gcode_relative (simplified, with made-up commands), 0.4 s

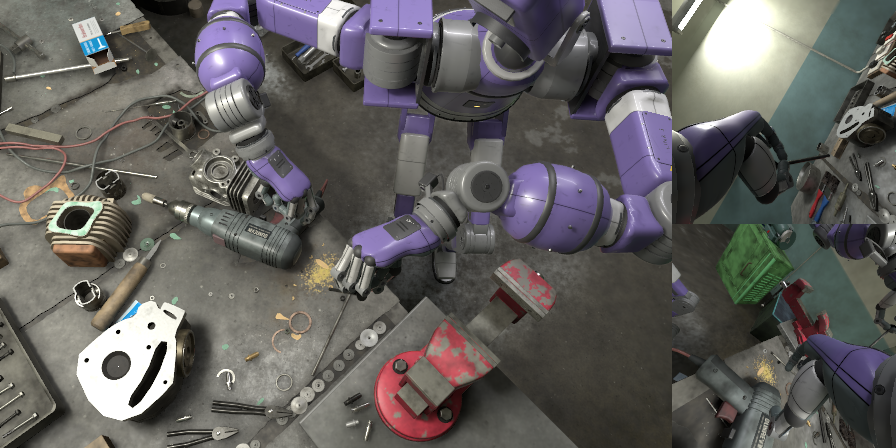R 321 -362 124, 27 -11 -95, 43 90 2, 39, tips 16 11 116, 16 85 120, 6 44 74, -10 40 66. L 529 -234 296, 63 -32 -71, -23 80 -56, 0, tips 17 -37 107, 19 -52 108, 6 -45 63, -10 -43 57. Camera 776 -248 1030, -44 -2 -90, -7 100 1

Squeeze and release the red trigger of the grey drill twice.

T1 G91 G1 X81.5 Y-6.6 Z-1.0 A3.1 B5.3 C-10.2 S17.3
T1 M100 (thumb) 1.1 10.4 -3.0
T1 M100 (index) 1.1 -12.8 -6.5
T2 G91 G1 X0.0 Y0.0 Z0.0 A0.0 B0.0 C0.0 S0.1
